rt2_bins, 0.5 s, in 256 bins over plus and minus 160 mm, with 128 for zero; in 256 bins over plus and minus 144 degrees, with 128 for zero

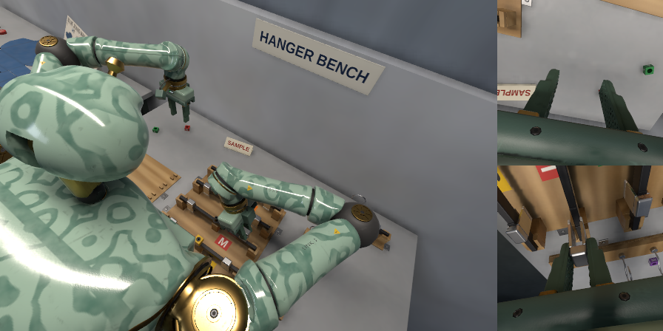R 320 -178 122, 1 -39 -92, 100 1 0, 17. L 509 251 210, 0 0 -100, -1 100 0, 50. Base. Camera 49 -261 751, 59 26 -76, 54 -83 14

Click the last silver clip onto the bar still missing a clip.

0 128 129 122 128 128 128 255 128 128 128 128 128 128 140 128 128 128
